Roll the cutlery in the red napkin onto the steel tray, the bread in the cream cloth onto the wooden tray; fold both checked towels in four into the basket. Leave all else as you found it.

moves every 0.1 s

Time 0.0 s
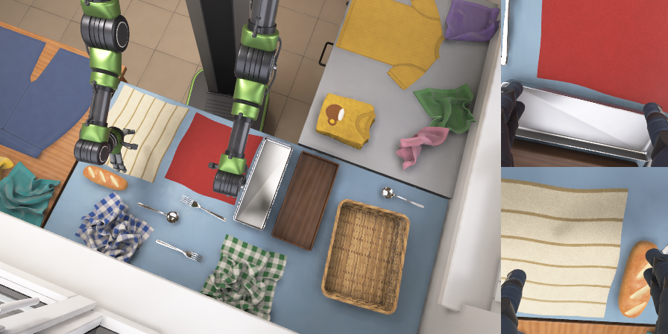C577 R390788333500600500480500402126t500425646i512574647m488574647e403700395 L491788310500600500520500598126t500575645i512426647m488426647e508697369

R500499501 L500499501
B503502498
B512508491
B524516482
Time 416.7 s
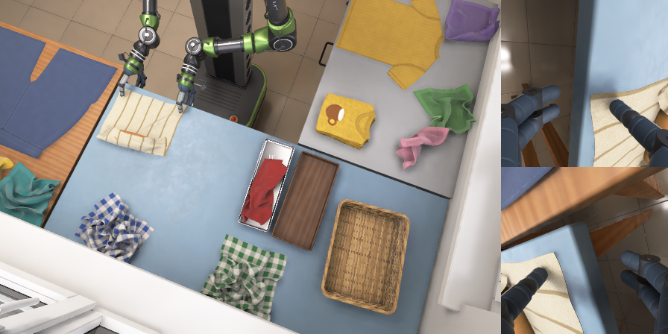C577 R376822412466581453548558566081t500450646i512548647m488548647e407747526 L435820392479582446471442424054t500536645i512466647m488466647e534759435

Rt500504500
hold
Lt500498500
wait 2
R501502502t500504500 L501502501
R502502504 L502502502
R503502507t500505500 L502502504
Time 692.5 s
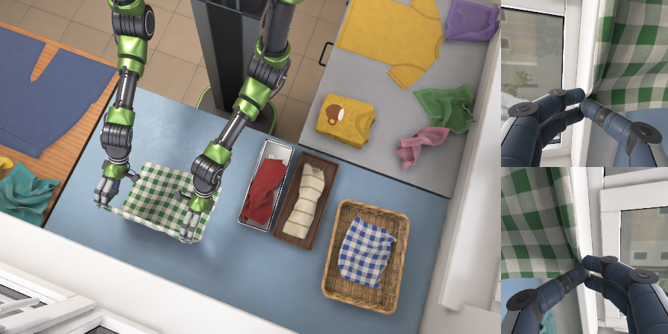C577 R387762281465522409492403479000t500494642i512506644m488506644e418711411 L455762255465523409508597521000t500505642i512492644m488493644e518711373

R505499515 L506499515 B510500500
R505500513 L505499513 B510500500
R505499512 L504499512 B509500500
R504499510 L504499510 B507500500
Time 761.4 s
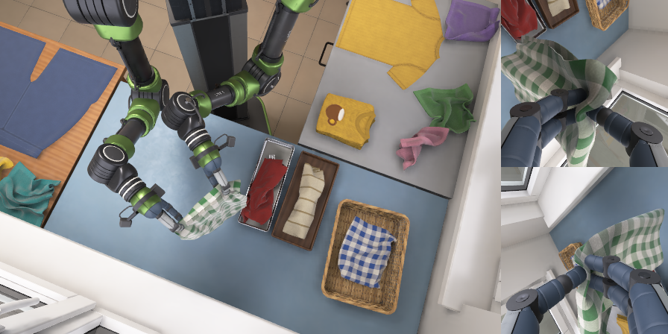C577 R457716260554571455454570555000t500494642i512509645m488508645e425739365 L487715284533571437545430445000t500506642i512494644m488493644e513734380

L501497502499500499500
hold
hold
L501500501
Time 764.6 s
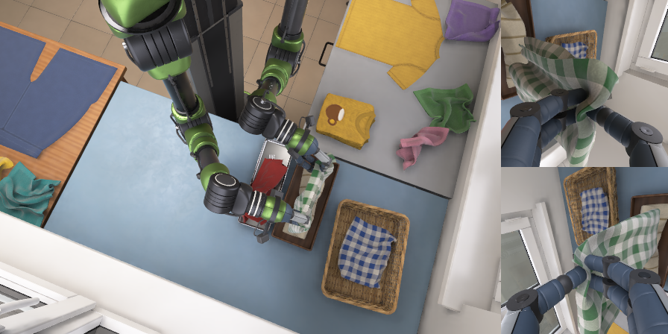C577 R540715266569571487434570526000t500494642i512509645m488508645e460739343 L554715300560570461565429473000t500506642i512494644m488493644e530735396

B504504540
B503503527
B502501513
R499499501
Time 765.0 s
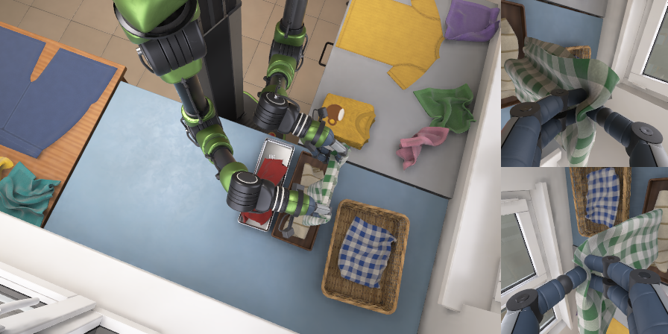C577 R551715270570571492432570521000t500494642i512508645m488508645e467739340 L563715306562570465567429478000t500506642i512494644m488493644e533735400

hold
L499499501
hold
hold
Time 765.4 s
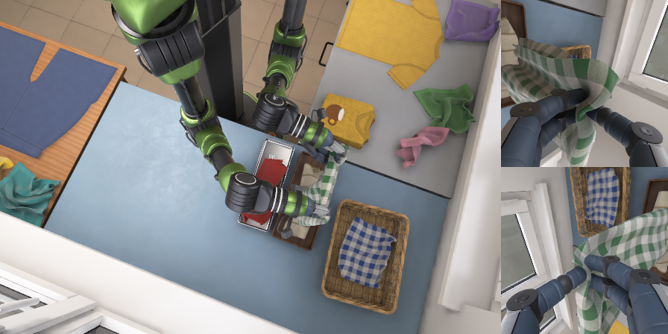C577 R550715270570571492432570522000t500494642i512508645m488508645e467739340 L562715305562570465567429478000t500506642i512494644m488493644e532735400

hold
hold
hold
hold
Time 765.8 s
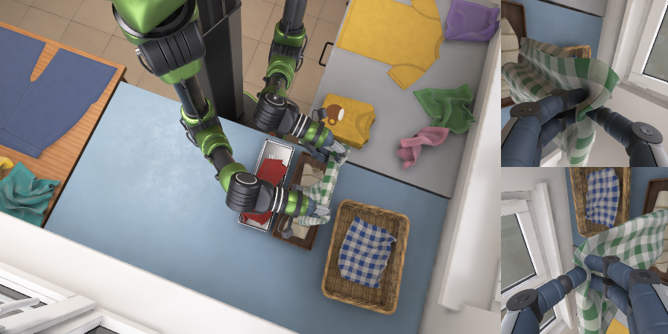C577 R551715270570571492432570522000t500494642i512508645m488508645e467739340 L562715305562570465567429478000t500506642i512494644m488493644e532735400

hold
hold
hold
hold
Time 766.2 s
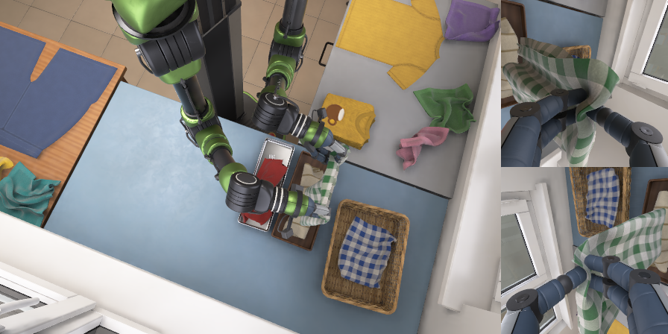C577 R551715270570571492432570522000t500494642i512508645m488508645e467739340 L562715305562570465567429478000t500506642i512494644m488493644e532735400

hold
hold
hold
hold
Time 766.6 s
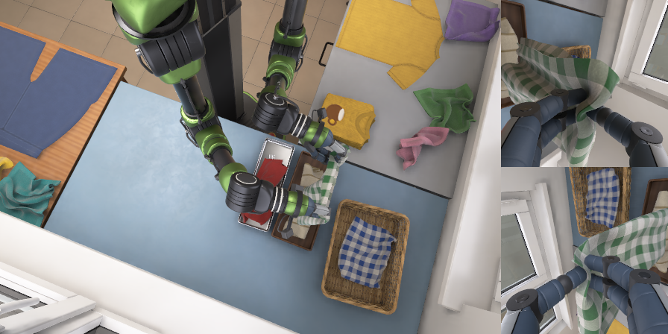C577 R551715270570571492432570522000t500494642i512508645m488508645e467739340 L562715305562570465567429478000t500506642i512494644m488493644e532735400

hold
hold
hold
hold
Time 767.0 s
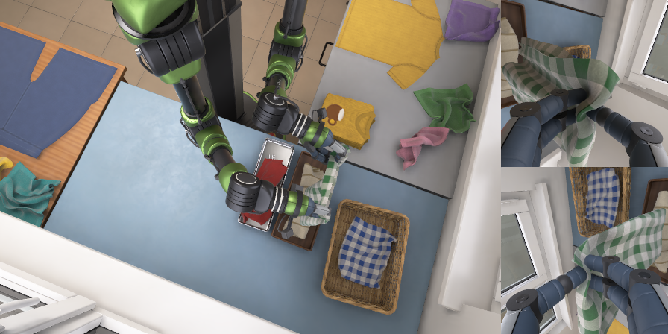C577 R551715270570571492432570522000t500494642i512508645m488508645e467739340 L562715305562570465567429478000t500506642i512494644m488493644e532735400

hold
hold
hold
hold
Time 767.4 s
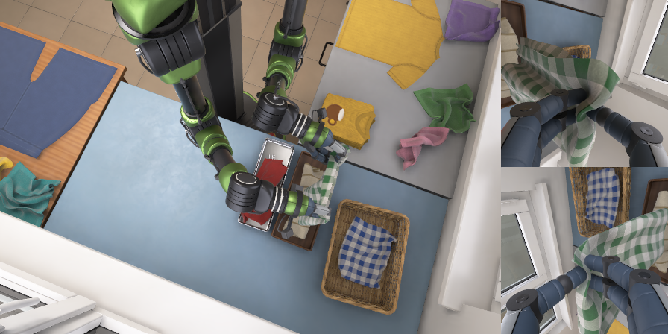C577 R551715270570571492432570522000t500494642i512508645m488508645e467739340 L562715305562570465567429478000t500506642i512494644m488493644e532735400

hold
hold
hold
hold
hold
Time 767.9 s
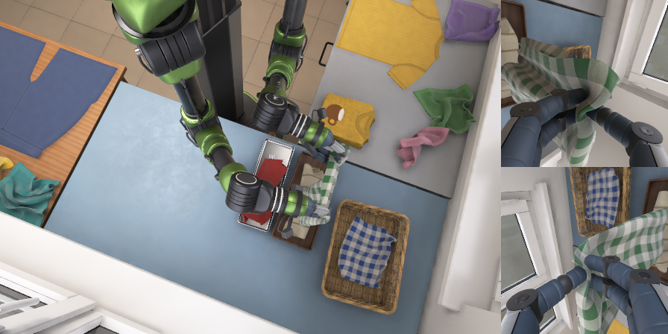C577 R551715270570571492432570522000t500494642i512508645m488508645e467739340 L562715305562570465567429478000t500506642i512494644m488493644e532735400

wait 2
R501499501 L501499501
R502499500 L502499500
R505499497 L505499497
R508499493 L508499493
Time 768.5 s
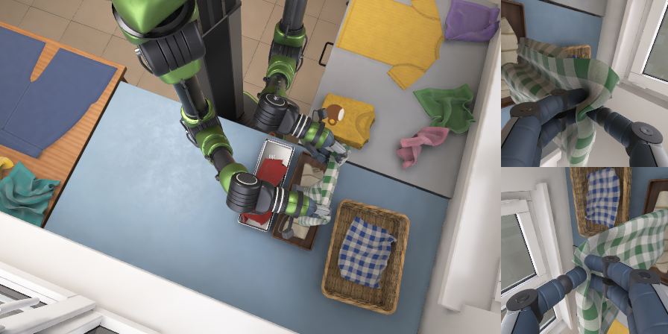C577 R551715269570571492432570522000t500494642i512508645m488508645e467739340 L563715305562570465567429478000t500506642i512494644m488493644e533734400

R513498489 L512499489
R516498485500500499500 L516498485
R520497482 L519498483499500499500
R521498481 L521498481
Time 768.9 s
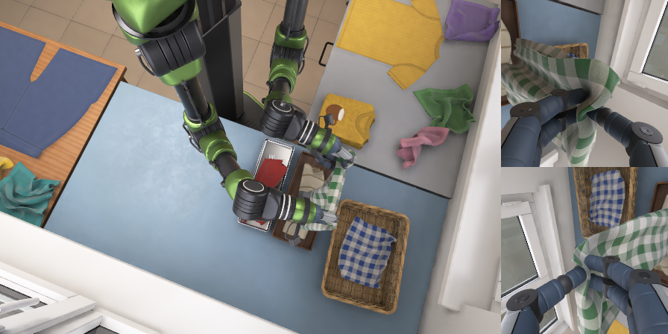C577 R555715265571570492432570522000t500494642i512508645m488508645e470738335 L566715301562570465567429478000t500506642i512494644m488493644e533733396

R523498480499499499500 L522498481499499499500
R523498480 L522498480
R523497479 L522497479
R523497479499500498500 L523498479499500499500
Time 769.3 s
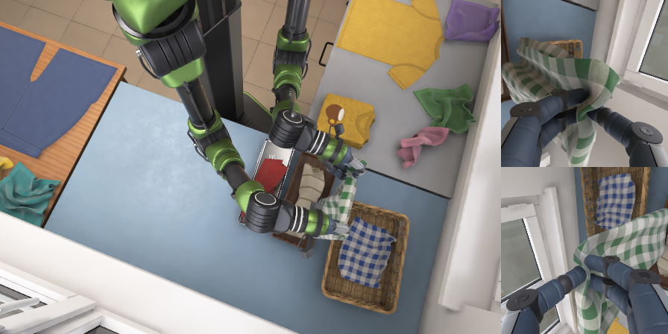C577 R562715259571570492433571521000t500494642i512508645m488508645e475736328 L573715294563569465567428479000t500506642i512494644m488493644e535731391

R523497479 L523497479
R523498480 L523498480
R523497479 L522497480500499499500
R523497479500500499500 L522498480
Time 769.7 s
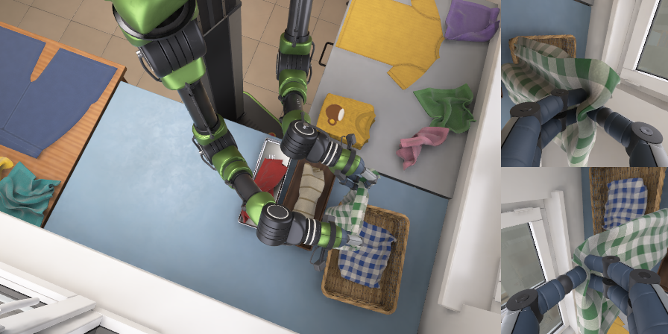C577 R570714251572569492434572520000t500494642i512508645m488508645e479733322 L581714286564568465566428479000t500506642i512494644m488493644e537729386

R522497479 L522497480499499499500
R522497479 L522498480499500499500
R523497480499499499500 L522497480499500499500
R523497480 L522498480
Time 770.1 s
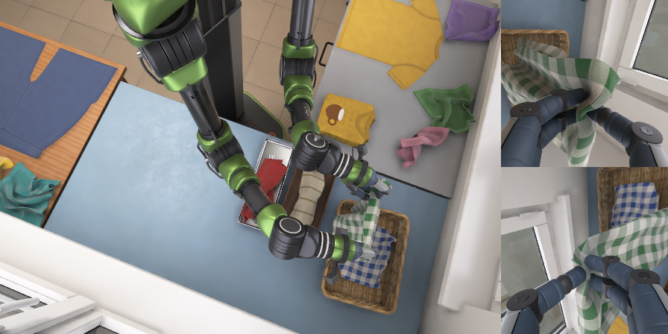C577 R577714243573568492434573520000t500494642i512508645m488508645e484730315 L588714279565568466565427480000t500506642i512494644m488493644e540726380

R523498480499500498500 L523497480499500499500
R523497479 L523498480
R523498480 L523497480
R523497480500500499500 L523498480500500499500
